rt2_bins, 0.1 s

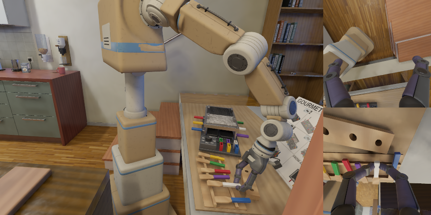R 201 -545 50, -25 18 -95, -52 -85 -2, 8, tips 0 -13 145, 0 11 146. L 106 415 179, 1 0 -100, 67 75 0, 126, tips 0 90 136, 0 -90 137. Base. Camera -264 -846 515, 42 84 -35, 90 -44 3

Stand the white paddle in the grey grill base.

0 129 128 139 121 118 126 255 128 129 128 128 126 127 128 128 128 128 128 128 0 128 128 128 128 128 128 128 128 128
